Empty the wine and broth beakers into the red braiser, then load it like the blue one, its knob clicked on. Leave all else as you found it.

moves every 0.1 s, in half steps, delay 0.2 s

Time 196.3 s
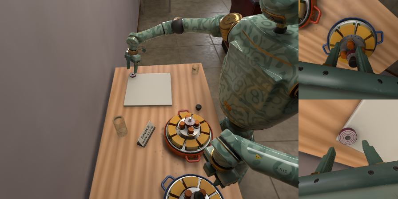C548 R450707499482597482570500429060e531636511 L540668303500600500532500405036e604601271

R500526502
R502518500500500500497
hold
R500500500500500500497
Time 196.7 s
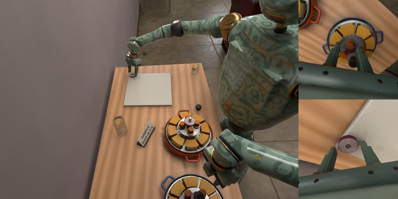C548 R451714499482597482570500429056e530639509 L540668303500600500532500405036e604601271

hold
R500500500500500500497
hold
R502500500500500500497
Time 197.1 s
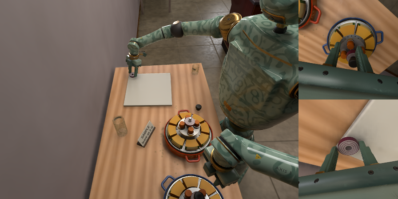C548 R451715499482597482570500429050e530640508 L540668303500600500532500405036e604601271

hold
hold
R502478500500498500500
R507456491500494500500
